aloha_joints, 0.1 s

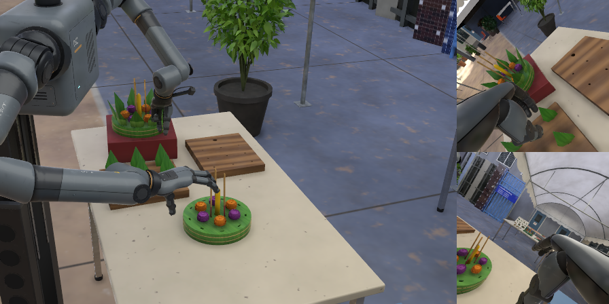R joints -15 72 -23 122 -136 3 -164, 417 -160 272, 37 35 -86, 76 42 50, 96, tips 17 -13 122, 29 106 123, 6 107 125, -18 107 121. L joints 15 96 -59 119 -120 72 -29, 264 402 187, 0 -21 -98, 34 -92 20, 26, tips 17 -25 124, 25 -68 125, 6 -68 125, -13 -40 67. Torso joints 867. Base. Camera 547 -1357 1038, -3 88 -47, 100 5 3
[0.256, 1.673, -1.027, 2.081, -2.102, 1.265, -0.502, 0.27, 0.017, -0.025, 0.124, 0.025, -0.068, 0.125, 0.006, -0.068, 0.125, -0.013, -0.040, 0.067, -0.269, 1.260, -0.396, 2.134, -2.370, 0.046, -2.862, 1.00, 0.017, -0.013, 0.122, 0.029, 0.106, 0.123, 0.006, 0.107, 0.125, -0.018, 0.107, 0.121, 0.867, 0.000, 0.000, 0.000]

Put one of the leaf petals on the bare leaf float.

[0.224, 1.655, -1.050, 2.058, -2.191, 1.239, -0.446, 0.27, 0.017, -0.025, 0.124, 0.026, -0.068, 0.125, 0.006, -0.068, 0.124, -0.013, -0.040, 0.067, -0.269, 1.260, -0.396, 2.133, -2.370, 0.045, -2.862, 1.00, 0.017, -0.013, 0.122, 0.029, 0.106, 0.124, 0.006, 0.107, 0.125, -0.018, 0.107, 0.121, 0.867, 0.000, 0.000, 0.000]
